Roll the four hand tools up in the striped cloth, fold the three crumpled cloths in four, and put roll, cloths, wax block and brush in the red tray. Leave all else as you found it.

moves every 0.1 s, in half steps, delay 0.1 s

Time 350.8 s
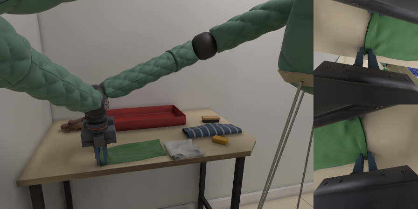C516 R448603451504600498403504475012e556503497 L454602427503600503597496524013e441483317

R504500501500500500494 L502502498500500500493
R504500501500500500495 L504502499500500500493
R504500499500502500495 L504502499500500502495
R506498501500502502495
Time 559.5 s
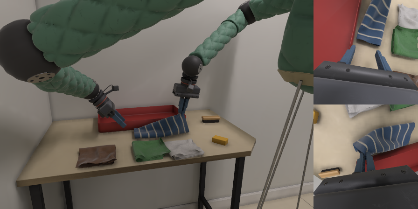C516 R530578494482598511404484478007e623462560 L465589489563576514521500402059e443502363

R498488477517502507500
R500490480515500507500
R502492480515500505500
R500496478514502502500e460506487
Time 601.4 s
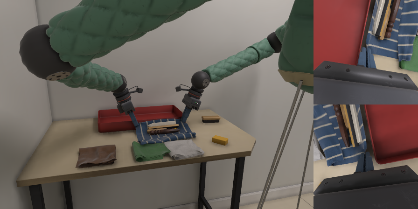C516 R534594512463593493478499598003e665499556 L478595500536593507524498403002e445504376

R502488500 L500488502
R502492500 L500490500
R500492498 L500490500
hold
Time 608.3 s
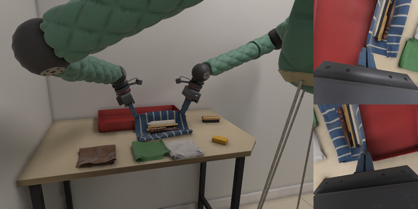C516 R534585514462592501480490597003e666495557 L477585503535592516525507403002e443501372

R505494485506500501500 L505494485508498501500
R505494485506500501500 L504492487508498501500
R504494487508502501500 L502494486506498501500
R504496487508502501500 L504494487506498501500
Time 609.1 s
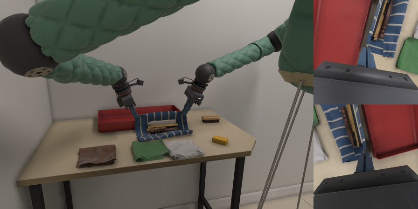C516 R535585508460591512482479596003e664498556 L478585497533591526527518405002e442500361

R504500487510502502500 L505498485508498501500
R505500485508502501500 L504500487508498501500
R505500485508502501500 L504500487510498502500
R504500489508502501500 L504498489508498501500
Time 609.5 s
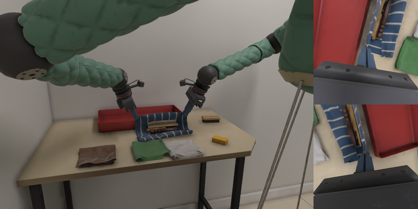C516 R535585505459589519484473595003e663501555 L479585494531589533528524407002e442501355

R504500491508500501500 L504498491506498501500
R505498493 L503498494
L502498498502500500500
hold
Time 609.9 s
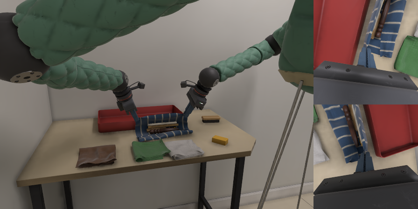C516 R536585503458588523484468594003e662502555 L479585492530588536529528408002e442501352

hold
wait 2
L504496499
hold
hold
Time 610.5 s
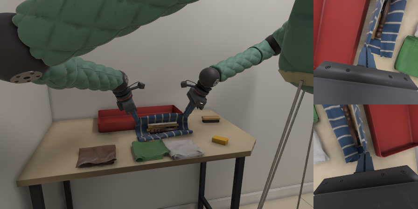C516 R536585503458588522484469594003e662502555 L479585492531588537529528409002e442501352

hold
R502500498502500502500 L504498499502500500500
R503502496504502503500 L505498497504500501500
R503502492506502501500 L503500492506498501500
R504500491508500501500 L504502491508498501500
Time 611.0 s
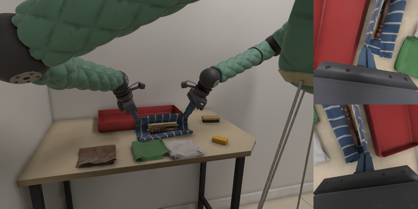C516 R536586503458587524485467593003e662504554 L480586492530587538529530409002e442501351

R504502491508502501500 L504504491508498501500
R503502492508502501500 L503502492508498501500
R503504492508500501500 L503502492508500501500
R503504492508502501500 L505504493508500501500
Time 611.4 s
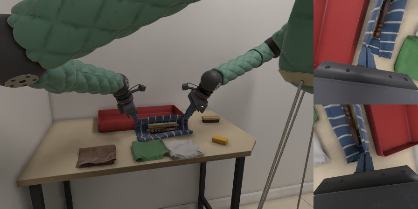C516 R536587501457585530486462591003e660506553 L480587490529585544530535411002e442502347

R503504492508502503500 L505504493508498501500
R505506493508502503500 L503504492506498503500
R505506493508502501500 L503504492508498503500
R505504495506500501500 L503506492508498501500
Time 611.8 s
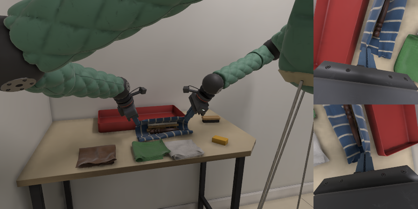C516 R536588500456583534488457589003e659509552 L480588489528583548530540413002e443503344

R503504494506500501500 L503504492
R503502494 L505500497504500501500
L504498499
hold
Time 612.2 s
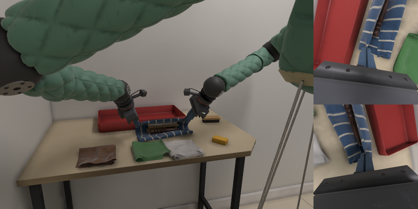C516 R537590499456582538489453588003e658511551 L480590488527581552530544415002e444504341

hold
R502502500 L502500500498500502500
R502504500496500497500 L502504500495500503500
R502508500493500493500 L504506501491500504500
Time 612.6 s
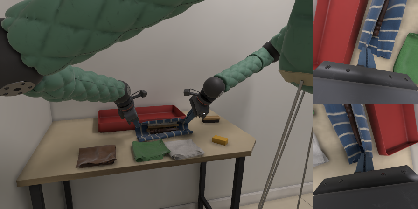C516 R537590499457582537488454588003e658511551 L480590488526582550530543415002e444504342

R502510500492500490500e483490505 L504508501489500506500
R502510500492500490500e483490505 L502510500489500506500
R502510500492500490500e485492503 L502512500489500506500
R502510500492500490500 L502510502489500506500
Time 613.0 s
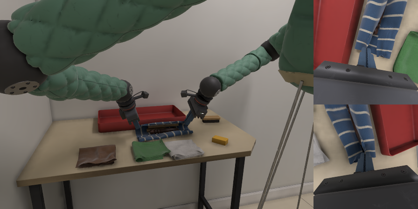C516 R536593499463588531485461591003e655509551 L480593488523587543528536411002e443504347

R502510502492500490500 L504510503487500506500
R501512504490500490500 L504510503487500506500
R501512504489500492500 L503510505489500506500
R499512504491500492500 L505510505489500506500
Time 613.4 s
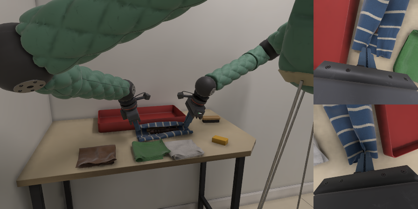C516 R536596500470592525483469593003e654508552 L480596489519592535527529408002e444505353

R499512504492500490500 L503510505489500506500
R499510504490500490500 L501510504487500506500
R500510502490500490500 L503510505486500508500
R499510504490498488500 L505508505484500507500
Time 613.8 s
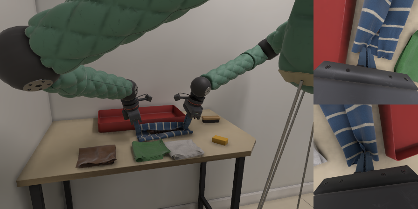C516 R535599501477596518481477595003e652508552 L481599490515595526526522406002e444506359

R499506504490498490500e479488504 L503508505485500505500
R499504504489500492500 L503506505487500506500
R502502502493500493500 L504502501491500504500
R504500499497500495500
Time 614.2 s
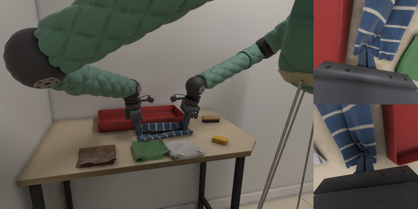C516 R535601502483598511479485597003e649506553 L481601491511598517525514404002e445506366

hold
hold
hold
R502500500
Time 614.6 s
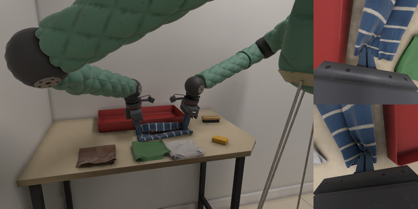C516 R535601501484598511479486597003e649506553 L481601491511598517525513404002e445506366

hold
L502500500
hold
L500498500
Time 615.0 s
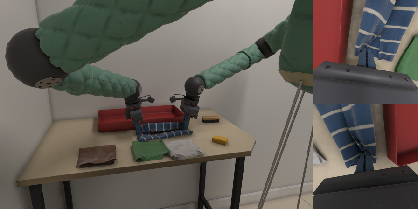C516 R535601501484598511479486597003e649506553 L481601491511598517525513404002e445506366

hold
hold
hold
R502500500498500500500 L502500500498500502500
R502502500496500497500 L502502500495500503500
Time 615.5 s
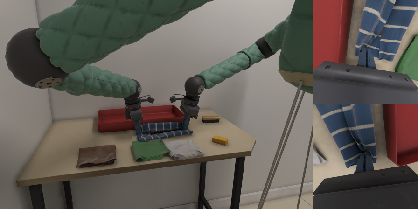C516 R535601501484598511479486597003e649506553 L481601491511598516525513404002e445506366

R502504500496500497500 L502502500493500503500
R502504500496500497500 L502502500
R502502502496500497500 L502500502498500502500
R501500506 L501500504
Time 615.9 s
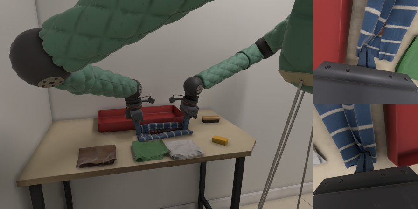C516 R535602502486599508478489597003e648506553 L481602491510599513525510404002e445506369

R501500508 L501500508
R501502508 L501500508e504500521
R501500508 L499500508
R501500508 L499500508
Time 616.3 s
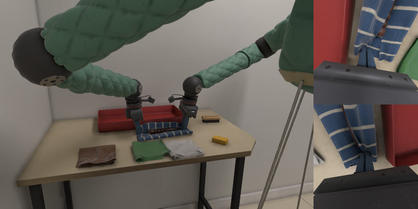C516 R534602504486599507478490597003e648505553 L480602493510599513525510404002e445505371

R501500508 L501500506
R501500508 L501500506
R501500508 L501500508
R501500508 L501500508
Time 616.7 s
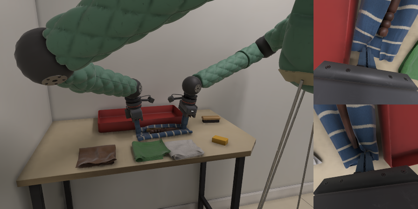C516 R534602505486599507478490597003e649505553 L480602495510599513525510404002e446506372

R501500508 L501500508
R501500508 L501500506500500500500
L501500504
hold
